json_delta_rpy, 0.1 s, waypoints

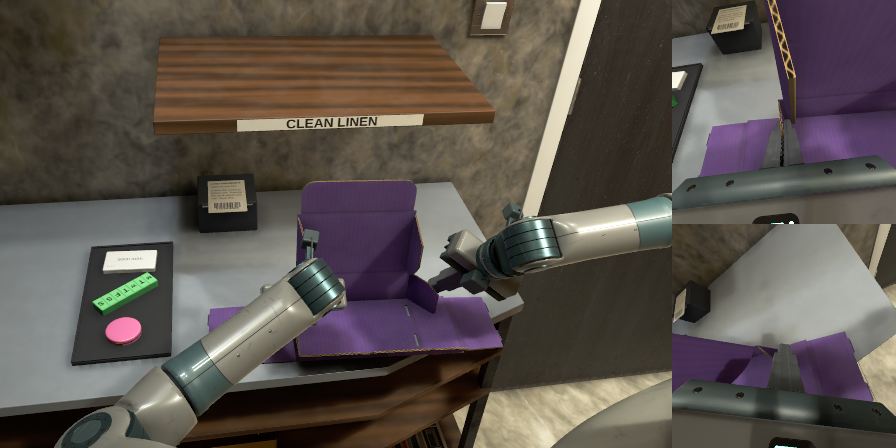R 639 -170 52, 61 13 -78, -53 -67 -53, 0. L 712 75 20, 64 -16 -75, -24 -97 0, 2. Base. Camera -70 409 827, 72 -37 -59, -42 -90 6

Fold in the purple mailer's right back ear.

{"right": {"position": {"x": -1.2, "y": 44.7, "z": -10.0}, "rotation": {"roll": -8.8, "pitch": -3.5, "yaw": 8.1}}, "left": {"position": {"x": -1.0, "y": -0.3, "z": -14.4}, "rotation": {"roll": 0.5, "pitch": 2.2, "yaw": -0.3}, "grip": 0.00}}
